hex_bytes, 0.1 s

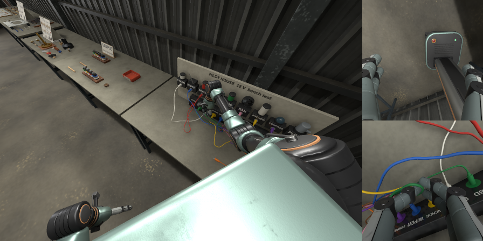R 178 663 550, 0 100 0, -40 0 92, 0, tips 0 -10 146, 12 2 147, -12 6 148. L -302 667 -20, 1 100 0, 93 -1 36, 126, tips 0 75 145, 12 -74 147, -12 -74 147. Base. Head -26 53. Camera 798, 0 80 60, 100 0 0

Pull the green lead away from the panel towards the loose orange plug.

80B80C7F680180177DFF5800800800800800800800800800800800800800800800000800800800800800800800800800800800800800800
